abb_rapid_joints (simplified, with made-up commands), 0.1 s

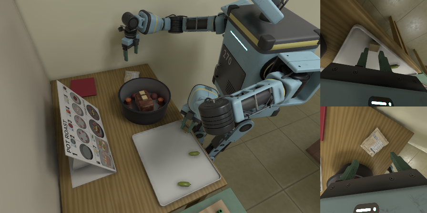R joints 75 34 -53 70 64 -105 63, 559 -307 177, 0 0 -100, -60 -80 0, 92. L joints 93 24 -126 127 54 -84 -21, 299 161 32, 26 27 -93, -72 69 0, 30. Torso joints 519. Base. Camera 579 716 808, -16 -67 -72, -99 14 8
T_ROB_R: MoveAbsJ [75.0,33.8,-53.2,69.7,63.7,-104.9,63.2], v10, fine, tool0;
T_ROB_R: g_MoveTo 92.4;
T_ROB_L: MoveAbsJ [93.4,24.2,-125.6,127.2,54.4,-83.9,-21.1], v10, fine, tool0;
T_ROB_L: g_MoveTo 30.2;
Set_torso [519.3];
Set_base [0.0,0.0,0.0];

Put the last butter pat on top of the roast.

T_ROB_R: MoveAbsJ [75.1,33.6,-53.3,69.5,63.6,-104.9,63.1], v10, fine, tool0;
T_ROB_L: MoveAbsJ [92.4,24.1,-126.2,126.1,53.2,-83.3,-21.2], v60, fine, tool0;
T_ROB_L: g_MoveTo 27.2;
Set_base [0.1,0.0,0.0];
